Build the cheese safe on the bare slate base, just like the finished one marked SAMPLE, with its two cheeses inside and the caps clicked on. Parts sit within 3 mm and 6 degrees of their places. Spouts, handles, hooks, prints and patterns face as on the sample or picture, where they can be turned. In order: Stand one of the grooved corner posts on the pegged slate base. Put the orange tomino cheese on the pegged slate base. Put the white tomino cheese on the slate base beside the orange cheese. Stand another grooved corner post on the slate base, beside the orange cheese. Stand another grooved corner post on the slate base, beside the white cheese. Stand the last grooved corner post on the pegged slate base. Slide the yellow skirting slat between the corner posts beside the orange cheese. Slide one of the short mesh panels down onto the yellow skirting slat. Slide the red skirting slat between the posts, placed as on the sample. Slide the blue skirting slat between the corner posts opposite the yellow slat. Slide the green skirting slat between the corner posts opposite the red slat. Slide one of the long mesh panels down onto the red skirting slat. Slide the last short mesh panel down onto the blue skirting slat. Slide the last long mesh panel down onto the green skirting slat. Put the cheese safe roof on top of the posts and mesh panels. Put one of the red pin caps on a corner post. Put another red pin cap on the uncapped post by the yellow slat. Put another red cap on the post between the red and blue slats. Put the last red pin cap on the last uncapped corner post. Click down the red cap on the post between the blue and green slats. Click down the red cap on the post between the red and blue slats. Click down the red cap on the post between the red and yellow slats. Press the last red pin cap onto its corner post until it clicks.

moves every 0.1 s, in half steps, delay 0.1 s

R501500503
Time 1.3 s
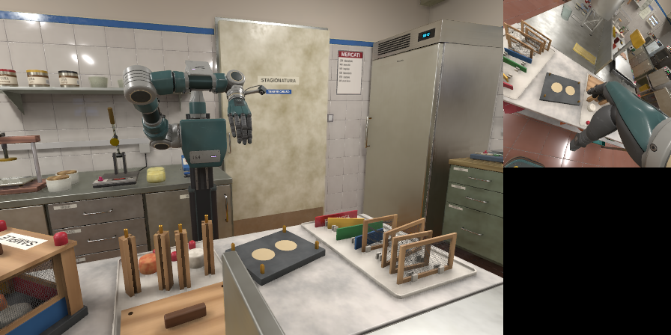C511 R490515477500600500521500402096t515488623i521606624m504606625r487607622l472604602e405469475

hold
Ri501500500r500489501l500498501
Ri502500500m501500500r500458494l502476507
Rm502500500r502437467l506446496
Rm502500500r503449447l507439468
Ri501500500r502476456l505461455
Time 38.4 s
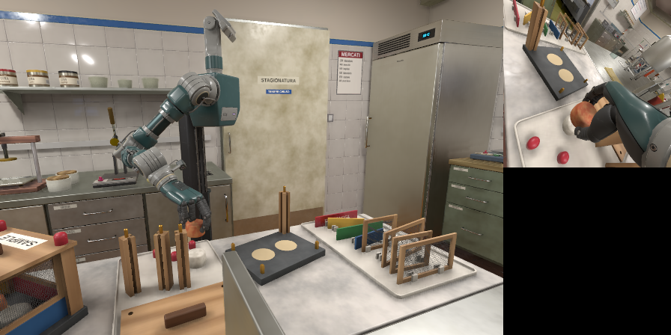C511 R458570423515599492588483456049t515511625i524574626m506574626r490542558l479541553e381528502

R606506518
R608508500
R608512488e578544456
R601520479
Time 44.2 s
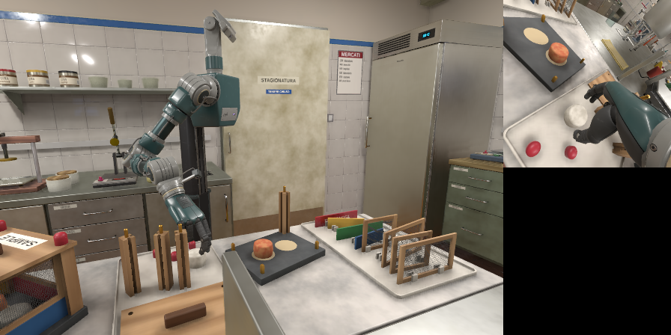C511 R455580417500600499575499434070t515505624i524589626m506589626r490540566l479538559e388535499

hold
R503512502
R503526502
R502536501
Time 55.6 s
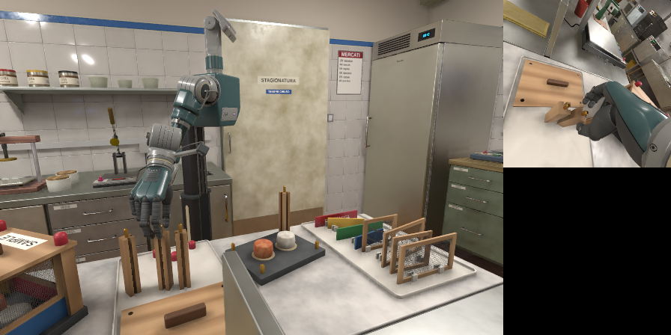C511 R442559393501600500490500400040t515519624i524574625m506575626r490540566l478539560e413545486

R501530503
R501520503
hold
hold
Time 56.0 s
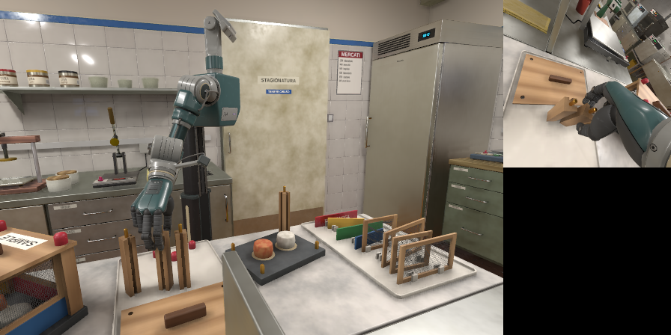C511 R442565393501600500490500400040t515519624i524574625m506574626r490540566l478539560e414546489

R499498502t500503500i500497500m500496500
Rt500505500i500495500m500494500
Ri500495500
Rt500504500i500495500m500494499
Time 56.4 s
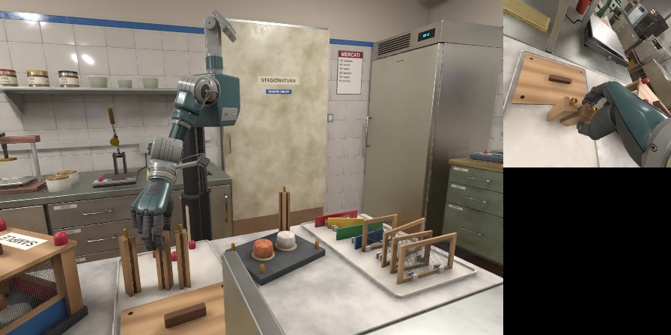C511 R442565393501600500490500400033t515522624i524570625m506570626r490540566l478539560e414546489

Rt500504500i500495500m500494499
Ri500495500m500495500
Rt500504500i500495500m500496500
Rt500499500i500495500m500501500
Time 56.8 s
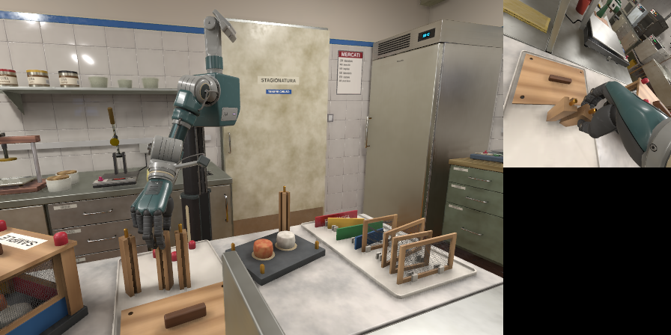C511 R442565393501600500490500400024t515526624i524565626m506565625r490540566l478539560e414546489

Rt500507499i499497499m500497499l501500499
Rt502521494i498491497m500491496r500501498l501500497
Rt504534487i498486494m500484493r500500497
Rt504535485i498483493m499484492r500500497l501500497
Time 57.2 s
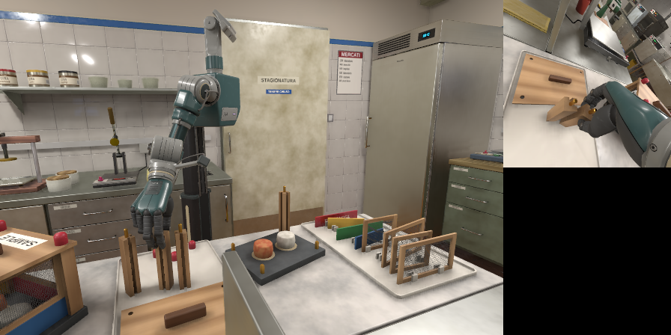C511 R442565393501600500490500400021t515527624i523563625m506563625r490540565l479539558e414546489

R501496503t504535485i498482493m499482492r500500497l501500497
R501486503r500500497
R501470503r500500497l500500498
R501458503r500500497l500500498
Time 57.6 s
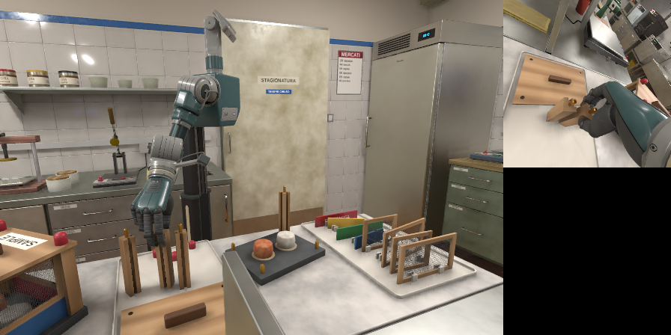C511 R442564393501600500490500400020t515528624i525563625m507563625r490540562l479539555e414546489

R501452503
R499460502r500501497l500501498
R499472502
R501486503
